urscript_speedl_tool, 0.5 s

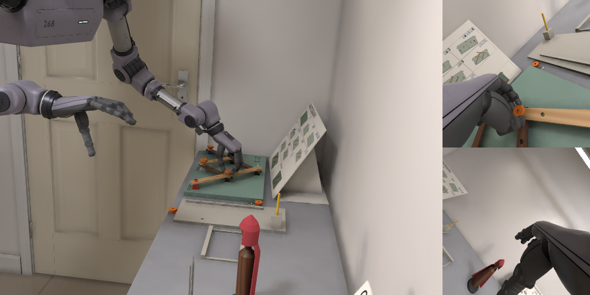R -235 344 1088, 66 71 -26, 75 -64 14, 96, tips 15 -12 123, 26 105 124, 5 106 125, -16 106 122, -40 102 103. L 62 627 1660, 0 100 0, -94 0 34, 19, tips 15 -30 124, 22 -65 125, 5 -63 125, -12 -43 56, -28 -40 51. Base. Camera 690, 2 31 95, 100 -6 0

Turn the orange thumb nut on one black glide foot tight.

speedl(in_tool([0.000, 0.000, 0.000, 0.00, 0.00, 0.00]), a=5) # right
rq_move(0) # right
set_thumb([0.000, 0.000, 0.000]) # right
set_index([0.000, 0.000, 0.000]) # right
set_middle([0.000, 0.000, 0.000]) # right
set_ring([0.000, 0.000, 0.000]) # right
set_little([0.000, 0.000, 0.000]) # right
speedl(in_tool([0.000, 0.002, 0.001, -0.01, 0.01, 0.15]), a=5) # left
rq_move(250) # left
set_thumb([0.009, -0.055, -0.033]) # left
set_index([-0.003, 0.031, -0.013]) # left
set_middle([0.000, 0.031, -0.016]) # left
set_ring([0.000, 0.000, 0.000]) # left
set_little([0.000, 0.000, 0.000]) # left
set_base([0.000, 0.000, 0.000])
